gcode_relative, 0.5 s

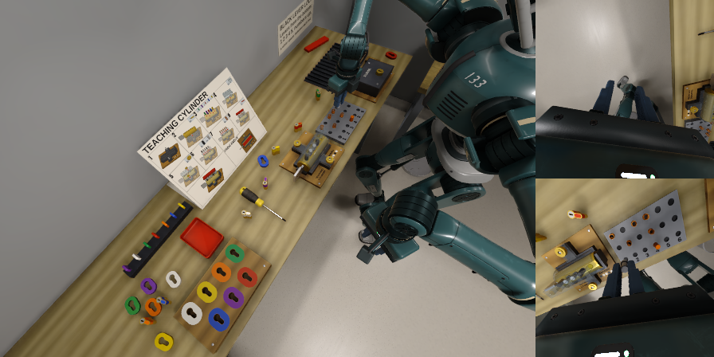R 391 -89 168, -1 -1 -100, -71 -70 1, 12. L 352 421 216, 0 0 -100, 50 -86 0, 36. Base. Camera 556 572 823, 9 -46 -88, -100 -7 -7

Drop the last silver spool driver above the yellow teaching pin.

T1 G91 G1 X49.6 Y79.2 Z-9.1 A0.0 B0.0 C0.0 S0.3
